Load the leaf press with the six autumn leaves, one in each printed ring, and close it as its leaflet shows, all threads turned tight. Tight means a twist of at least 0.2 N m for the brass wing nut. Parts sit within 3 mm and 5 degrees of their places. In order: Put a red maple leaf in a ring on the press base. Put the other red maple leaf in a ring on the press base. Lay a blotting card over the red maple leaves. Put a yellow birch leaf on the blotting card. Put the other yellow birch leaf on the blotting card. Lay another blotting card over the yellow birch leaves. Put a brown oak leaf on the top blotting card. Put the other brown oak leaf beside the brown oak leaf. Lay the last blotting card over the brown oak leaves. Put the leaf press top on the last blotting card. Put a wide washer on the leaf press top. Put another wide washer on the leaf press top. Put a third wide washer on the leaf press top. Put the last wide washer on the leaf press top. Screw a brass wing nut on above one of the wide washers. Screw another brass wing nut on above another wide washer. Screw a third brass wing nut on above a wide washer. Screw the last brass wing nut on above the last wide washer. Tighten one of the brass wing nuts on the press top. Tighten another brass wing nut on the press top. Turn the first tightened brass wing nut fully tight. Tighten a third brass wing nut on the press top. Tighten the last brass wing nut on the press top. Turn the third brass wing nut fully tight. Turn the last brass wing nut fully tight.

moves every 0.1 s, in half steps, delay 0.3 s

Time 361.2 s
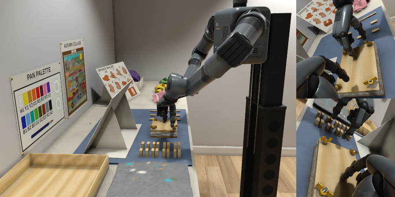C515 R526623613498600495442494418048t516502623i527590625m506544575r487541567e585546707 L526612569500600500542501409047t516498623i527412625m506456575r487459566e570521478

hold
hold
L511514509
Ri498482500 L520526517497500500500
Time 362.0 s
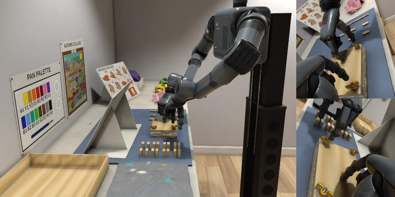C515 R526623613498600495442495419049t516502623i528590625m506544575r487541567e585546707 L534617571500600499542500409048t516498623i527410625m506456575r487459566e576528477

L521502487
L516500481
L508502475
L499502472
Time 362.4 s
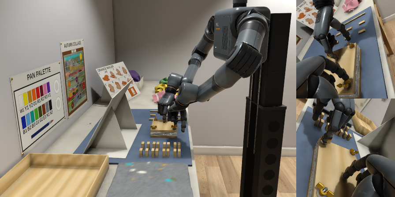C515 R526623613498600495442495419049t516502623i528590625m506544575r487541567e585546707 L537619571500600500542500409049t516498623i528409625m506456575r487459566e578529477

L487502472i499505500
L476502478
L470502489i499505500
L467502499
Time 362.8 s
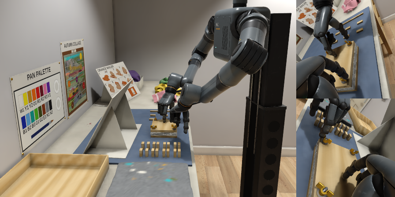C515 R526623613498600495442495419049t516502623i528591625m506544575r487541567e585546707 L539619566500600500542500409050t516498623i528406625m506456575r487459566e581526475

L468500512
L473500521
L484500527i500498500
L495500531i500496500
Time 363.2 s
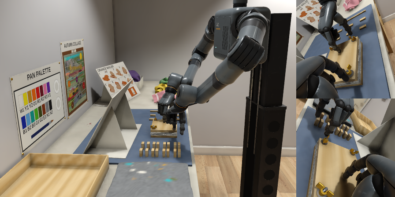C515 R526623613497600495442495419049t516502623i528591625m506544575r487541567e585546707 L534619564500600500541500409047t516498623i527413625m506456575r487459566e578524475

Ri498481501 L508500530
L516500525i501493499
L526500518i501492499
Ri498483500 L532502510i501492499
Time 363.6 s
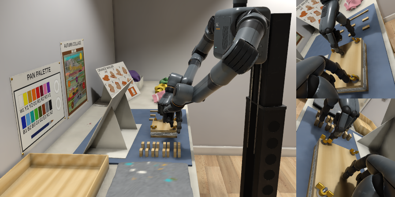C515 R526623613498600495442495419048t516502623i527590625m506544575r487541567e585546707 L532619569500600499542499409046t516498623i527415625m506456575r487459566e575527478

L533502498i500495500
L525502486
Ri498483499 L516502479i500502501
L505502472i499505501
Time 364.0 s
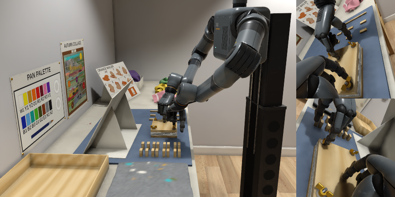C515 R526623613498600495442494418048t516502623i527590626m506544575r487541567e585546707 L536619571499600499542500409051t516498623i528405624m506456575r487459566e577529477

L494502471i499507501
L484502475i499509501
L473502484i499510501
L467502492i499508501
